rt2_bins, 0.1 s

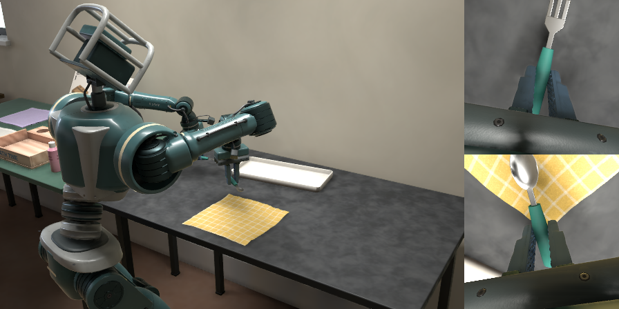R 465 -33 858, 1 1 -100, -94 33 -1, 17. L 528 238 853, 18 -11 -98, -87 -47 -11, 16. Base. Camera -573 -1292 1620, 59 71 -38, 76 -65 -3

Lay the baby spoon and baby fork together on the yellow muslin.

0 126 112 127 128 127 157 226 113 113 128 126 131 119 226 128 128 128
